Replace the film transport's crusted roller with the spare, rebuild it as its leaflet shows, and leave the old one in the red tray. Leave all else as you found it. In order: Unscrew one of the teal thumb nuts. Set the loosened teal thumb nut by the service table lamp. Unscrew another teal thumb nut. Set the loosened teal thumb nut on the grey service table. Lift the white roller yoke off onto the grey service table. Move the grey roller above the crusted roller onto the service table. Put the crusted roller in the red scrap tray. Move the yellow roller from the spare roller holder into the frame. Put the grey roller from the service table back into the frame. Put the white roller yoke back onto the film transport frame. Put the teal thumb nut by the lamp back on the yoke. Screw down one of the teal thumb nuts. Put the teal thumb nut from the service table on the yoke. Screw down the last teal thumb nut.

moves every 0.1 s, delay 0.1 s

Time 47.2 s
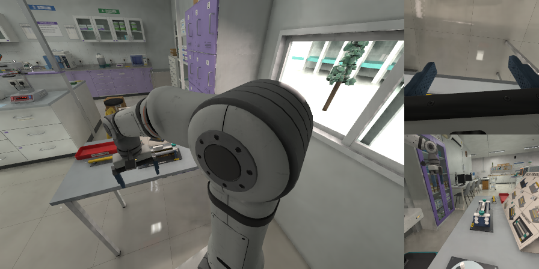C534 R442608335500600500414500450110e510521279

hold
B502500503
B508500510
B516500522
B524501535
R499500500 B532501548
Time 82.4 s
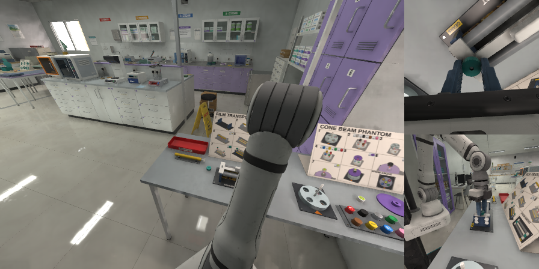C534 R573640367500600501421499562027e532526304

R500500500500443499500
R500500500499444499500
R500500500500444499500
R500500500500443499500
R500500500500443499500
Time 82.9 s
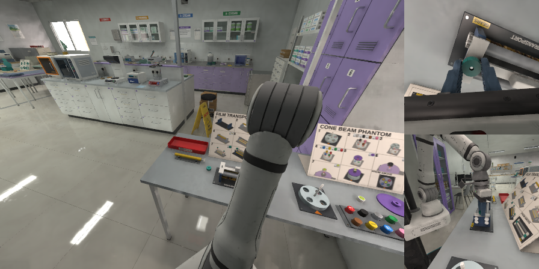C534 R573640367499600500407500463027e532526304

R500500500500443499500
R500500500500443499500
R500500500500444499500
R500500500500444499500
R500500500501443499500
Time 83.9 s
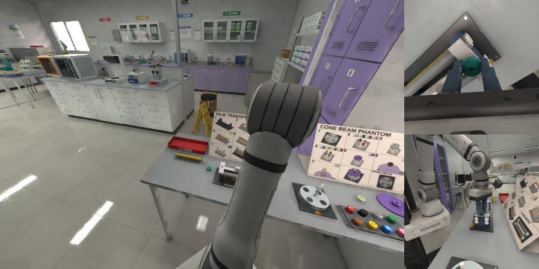C534 R573640367500600500567500426030e532526304

hold
hold
hold
R500499500500523500500
R500499500500546500500
R500500500500555500500
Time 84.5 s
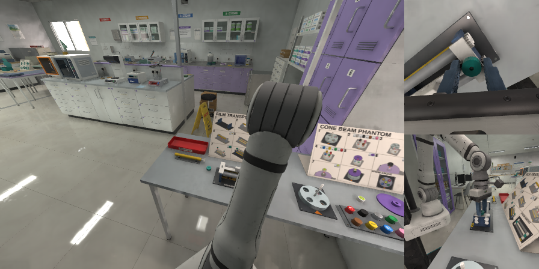C534 R573640367500600500553500415035e532526304

R500500500500555500500
R500500500500555500500
R500500500500556500500
R500500500500556500500
R500500500500555500500
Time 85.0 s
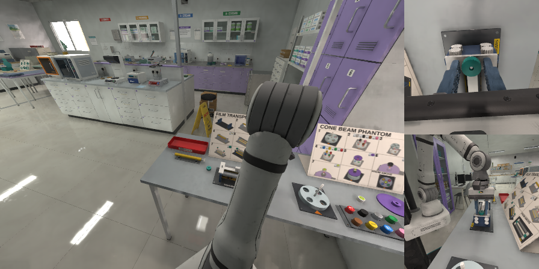C534 R573640367500600500455500411035e532526304

R500500500501555500500
R500500500501555501500
R500500500500556501500
R500500500500556501500
R500500500500555500500
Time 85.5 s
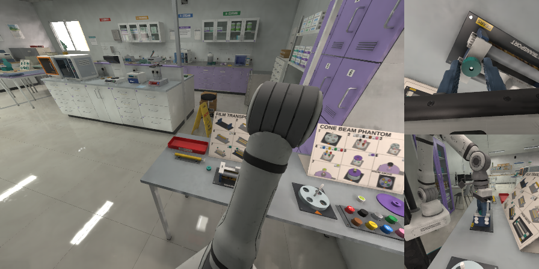C534 R573640367500600500402500482035e532526304

R500499500500555500500
R500500500500555501500
R500500500500556501500
R500500500500556500500
R500500500500555500500
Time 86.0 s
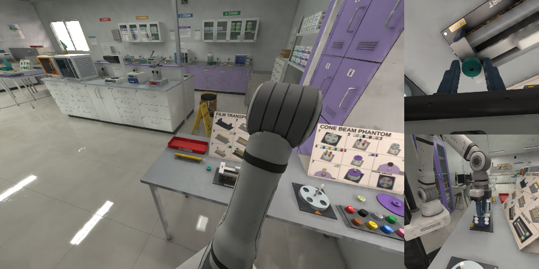C534 R573640367500600500442500581035e532526304

R500500500500555501500
R500500500500555501500
R500499500500555500500
R500499500500556500500
R500500500501556500500
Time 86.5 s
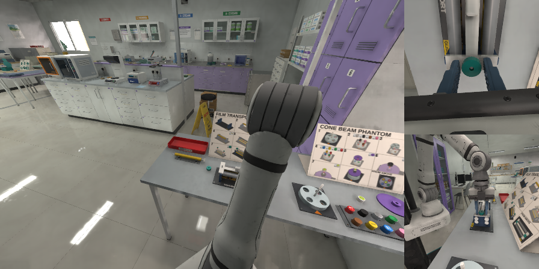C534 R573640367500600500539500592035e532526304

R500500500500555500500
R500500500500555500500
R500500500500555500500
R500500500500556500500
R500500500501553500488
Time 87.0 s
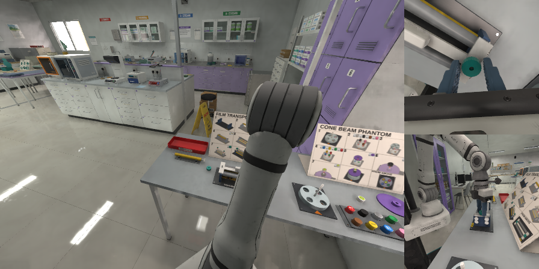C534 R573640367500600500599500515035e532526304

R500500500501539500500
R500499500500519500500
R500499500500487500500
R500499500500459500500
R500499500500446500494
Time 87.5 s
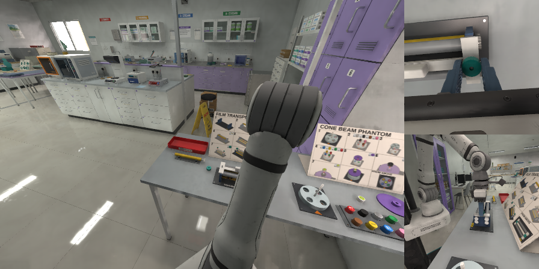C534 R573640367500600500599500487027e532526304

R500499500500443500500
R500499500500443499500
R500499500500443499500
R500499500500443499500
R500499500500444499500
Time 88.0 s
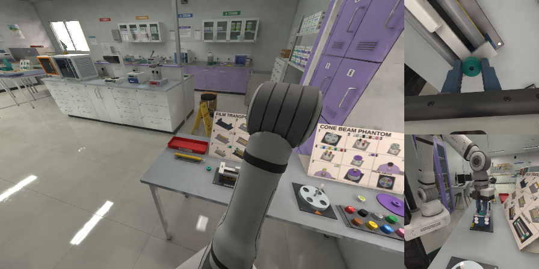C534 R573640367500600500569500572027e532526304

R500499500500444499500
R500499500500443499500
R500499500500443499500
R500499500500444500500
R500499500500444500500
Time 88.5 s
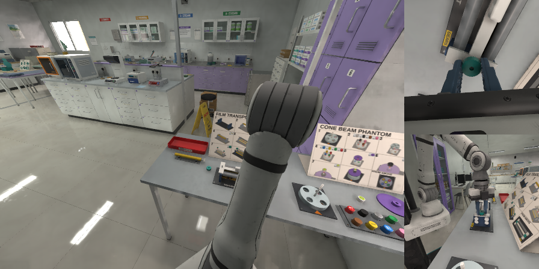C534 R573640367500600500462500593027e532526304

R500499500500443499500
R500499500500443499500
R500499500500443499500
R500499500500444499500
R500499500500444499500
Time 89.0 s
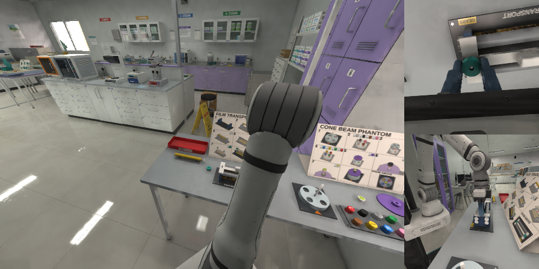C534 R573640367500600501401500514027e532526304

R500499500500443499500
R500499500500443499500
R500499500500444499500
R500499500500444499500
R500499500500443499500
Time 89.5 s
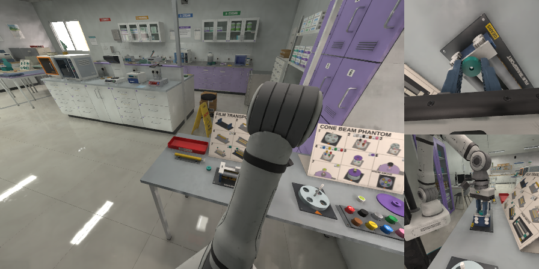C534 R573640367499600500438500422027e532526304

R500499500501443499500
R500499500501443499500
R500499500501444499500
R500499500500444499500
R500499500500447499510
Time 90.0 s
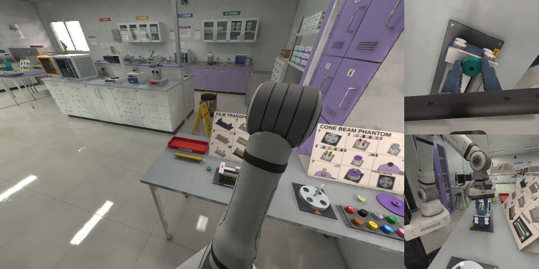C534 R573640367500600500527500404027e532526304

R500500500500466500508
hold
hold
hold
hold
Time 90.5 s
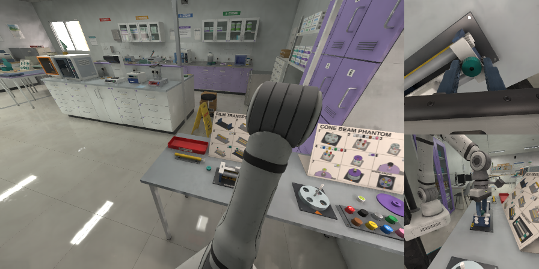C534 R573640367500600500570500429035e532526304

R500499500500523500500
R500499500500545500500
R500500500500554500500
R500500500500555500500
R500500500500556500500
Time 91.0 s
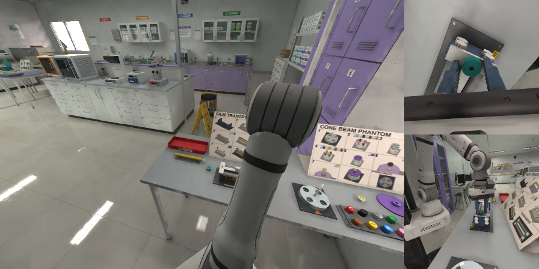C534 R573639367500600500515500401035e532526304

R500500500500556500500
R500500500500555500500
R500500500501555501500
R500500500501555501500
R500500500500556500500
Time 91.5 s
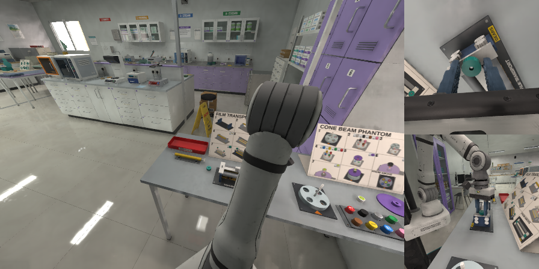C534 R573640367500600501417500444035e532526304

R500500500499556500500
R500500500500555501500
R500499500500555501500
R500499500500556500500
R500500500500555500500
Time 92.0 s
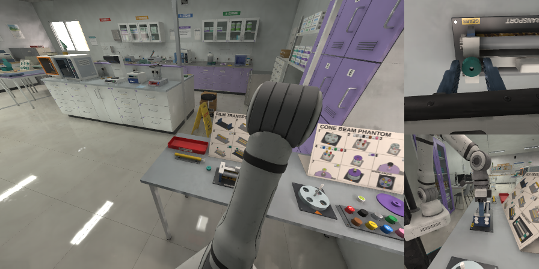C534 R573639367500600500409500542035e532526304

R500500500500555500500
R500500500500556501500
R500500500501556501500
R500500500500555500500
R500500500500555500500
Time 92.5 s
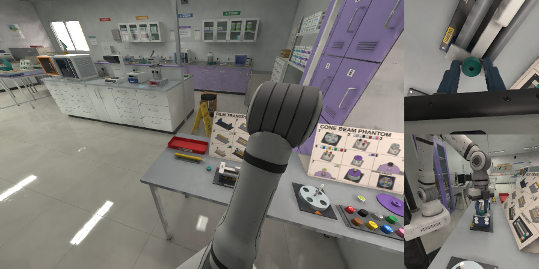C534 R573640367500600500479500598035e532526304

R500500500500555500500
R500500500500555500500
R500499500500556500500
R500500500501556500500
R500500500501555500500
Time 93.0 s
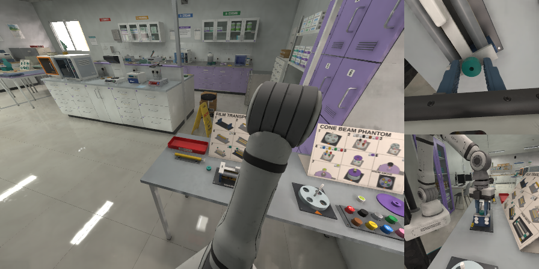C534 R573640367500600500579500561035e532526304

R500500500500555501500
R500500500500555501500
R500500500500553500488
R500499500500539500500
R500499500500519500500
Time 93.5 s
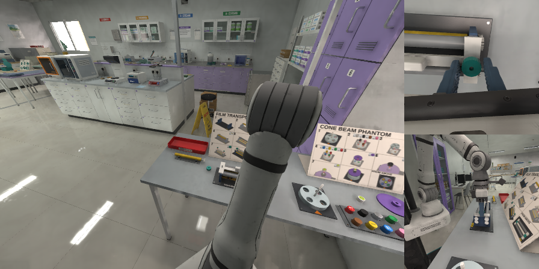C534 R573640367500600500598500478035e532526304

R500500500500487500500
R500500500500459500500
R500500500500446500500
R500500500500444499500
R500500500500443499500
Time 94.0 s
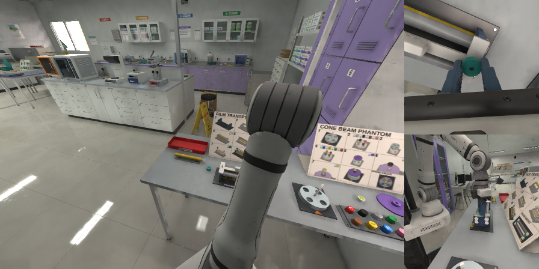C534 R573639367500600500593500538026e532526304

R500500500500443500494
R500500500500444500500
R500500500500444500500
R500500500500443500500
R500500500500443499500
